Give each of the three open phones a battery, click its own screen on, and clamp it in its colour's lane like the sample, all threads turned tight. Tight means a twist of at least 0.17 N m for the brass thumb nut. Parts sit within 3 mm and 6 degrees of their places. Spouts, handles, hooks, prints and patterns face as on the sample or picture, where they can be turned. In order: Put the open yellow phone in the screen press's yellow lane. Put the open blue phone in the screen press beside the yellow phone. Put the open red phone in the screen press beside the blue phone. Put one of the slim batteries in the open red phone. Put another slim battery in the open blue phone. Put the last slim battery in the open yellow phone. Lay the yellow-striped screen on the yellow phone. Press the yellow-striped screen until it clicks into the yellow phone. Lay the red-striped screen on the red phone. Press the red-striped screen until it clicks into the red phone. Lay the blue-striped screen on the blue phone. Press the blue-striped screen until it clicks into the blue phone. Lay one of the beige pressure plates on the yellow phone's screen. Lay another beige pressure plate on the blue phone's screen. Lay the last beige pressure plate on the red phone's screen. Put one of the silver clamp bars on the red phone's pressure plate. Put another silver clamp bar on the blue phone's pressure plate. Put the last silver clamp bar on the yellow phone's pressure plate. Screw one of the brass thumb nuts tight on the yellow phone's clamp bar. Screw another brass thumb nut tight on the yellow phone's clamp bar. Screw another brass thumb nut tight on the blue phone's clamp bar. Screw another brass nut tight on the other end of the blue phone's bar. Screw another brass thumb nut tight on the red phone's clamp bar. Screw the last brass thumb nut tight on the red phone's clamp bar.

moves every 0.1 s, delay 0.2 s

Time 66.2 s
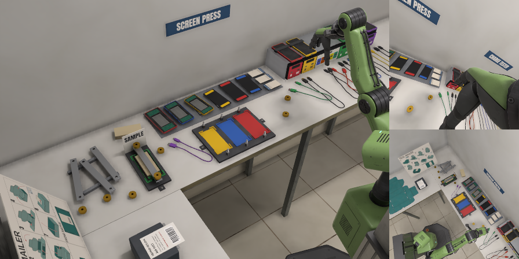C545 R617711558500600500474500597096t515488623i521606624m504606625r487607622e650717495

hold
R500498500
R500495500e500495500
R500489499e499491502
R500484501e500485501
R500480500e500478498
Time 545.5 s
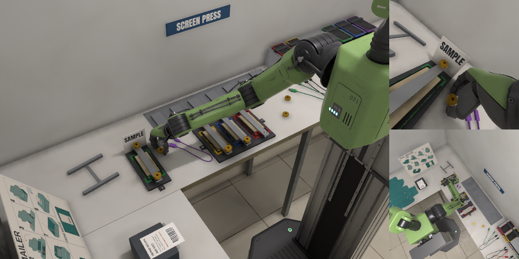C545 R464782503500600500434500575032t515523624i524571625m507570625r490540565e549723514

Rt499503500i500496500m500495500
Rt499503500i500496500m500495500
Rt500499500i500496500m500495500
Ri500496500m500499499
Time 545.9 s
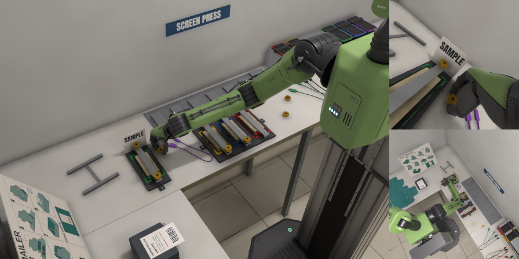C545 R464782503500600500434500575024t515526624i524566625m507564625r490540565e549723514

Rt500502500i500501500m500498499
Rt500508499i500500499m499498499
Rt501513498i500498499m499496499r500500497
Ri499496499m499495498
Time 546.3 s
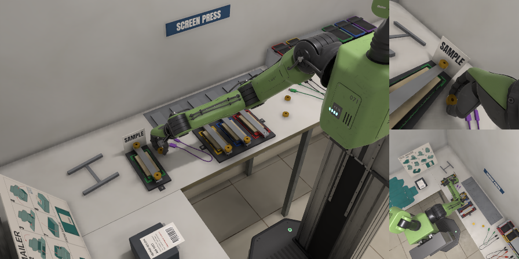C545 R464782503500600500434500575023t515525624i524563625m507562625r490540565e549723514

Ri499494499m500494498r500500497
Rt500509498r500500497
hold
Rr500500497
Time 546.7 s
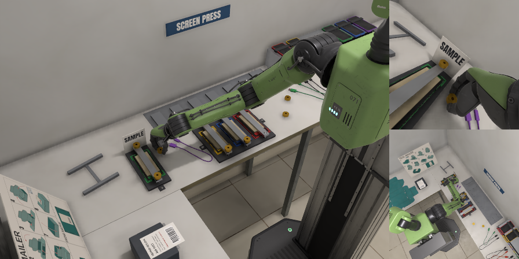C545 R464782503500600500434500575020t515528624i524564625m506562625r490540563e549723514

hold
R500495500t500510497r500501497e500496499
R500489500e500489499
R500486500e500486499
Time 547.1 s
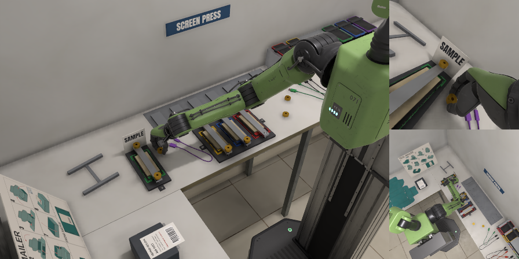C545 R464782503500600500434500575020t515528625i524564625m506561625r490540559e549723514

R500489500r500501499e500489499
hold
hold
Rr500501499
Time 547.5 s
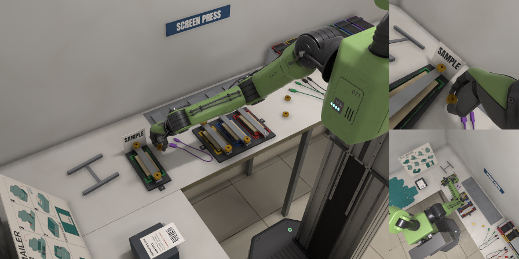C545 R464778503500600500434500575020t515528624i524564625m506562625r490541557e549718514

hold
hold
R500494501500503500500
R499487503501507500500
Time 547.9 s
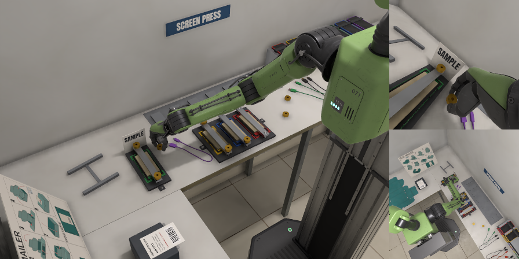C545 R464777503500600500434500575020t515528624i524564625m506562625r490542556e549718514

R499480505501510501500
R499477506501512501500
R500481505501511501500
R501488504501509500500
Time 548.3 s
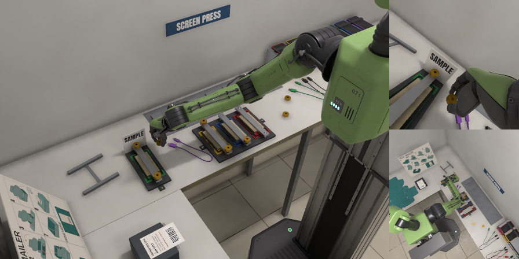C545 R464772505499600501442499581020t515528624i524564625m506562625r490542556e547717514

R501494502t501511497i499494498r500501500
hold
R500499500
hold
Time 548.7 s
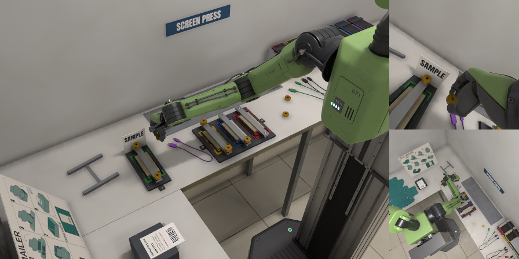C545 R464766506499600502453497588020t515528624i524564625m506562625r490543556e545716514

B499500500
B494500500
R500500500 B483500500
B470500500
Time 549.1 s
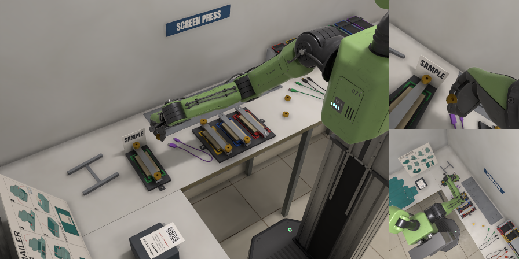C545 R464766506499600502453497588020t515528624i524563625m506561625r490543556e545716514

B459500500
Rt500508498i499496499m500496499 B450500500
B444500500
B439500500
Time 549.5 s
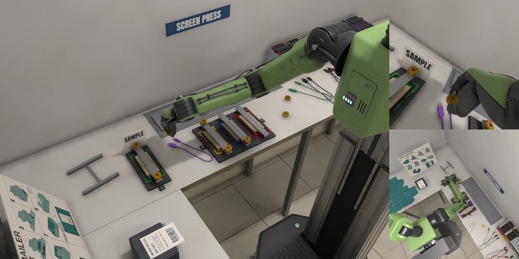C545 R474767512499600503452497588020t515528624i524563625m506561625r490543556e555716520

B437500500
B437500500
B440500500
B445500500
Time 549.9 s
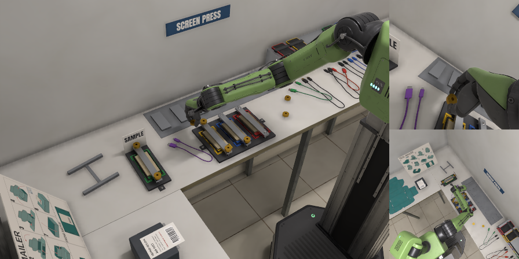C545 R500766528499600502452497588020t514528624i523564625m506562626r490543556e578716534

B453500500
B462500500
B473500500
B486500500
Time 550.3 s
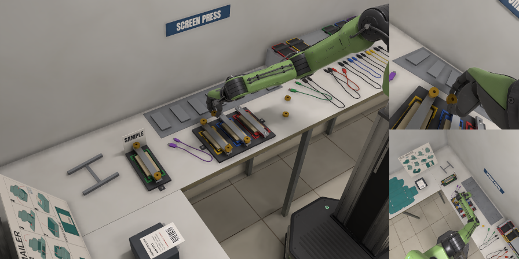C545 R518766539499600502452497588020t514528624i523564625m506562626r490543556e599716547

hold
hold
hold
hold
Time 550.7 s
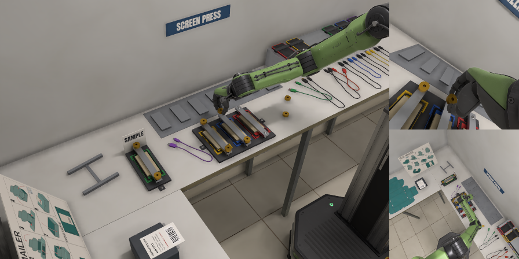C545 R524766543499600502452497588020t514528624i523564625m506562626r490543556e605716551

hold
R501499501500503500500
R500500503500507500500
R502504505499511500500
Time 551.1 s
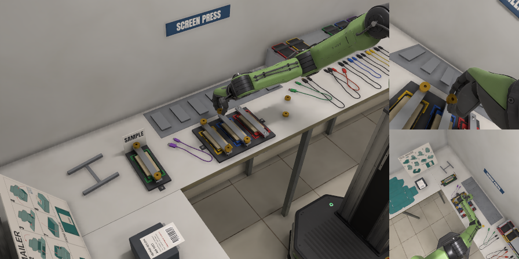C545 R524766542499600502452497588020t514528624i523564625m506562626r490543556e605716550

R505507507499512499500
R505506507500511499500
R504505505500508500500
R503503502500504500500
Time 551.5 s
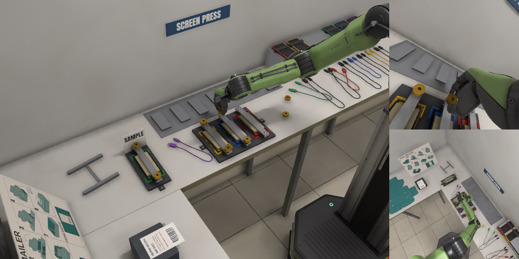C545 R525768544500600501466499594020t514528624i523564625m506562626r490543556e603716549

hold
hold
hold
R500500500
hold
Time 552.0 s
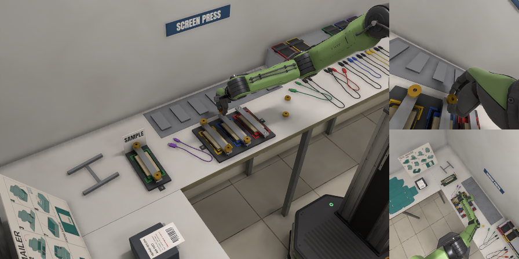C545 R526769546500600501473499596020t514528624i523564625m506562626r490543556e603716548

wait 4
R500499499
Rt501508498
hold
hold
R500502500
R499505500499500500500
R499506499
R500505499
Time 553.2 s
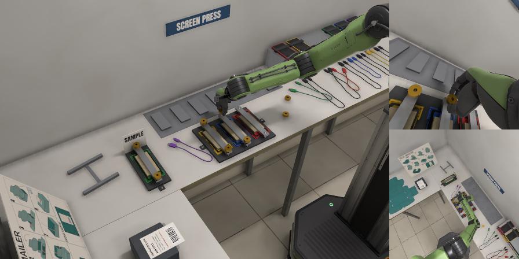C545 R526770546500600501473499596020t514528624i523564625m506562626r490543556e603716548

R500504500
R501503500
Rt501509498i499495499m500495498
Rt501510498
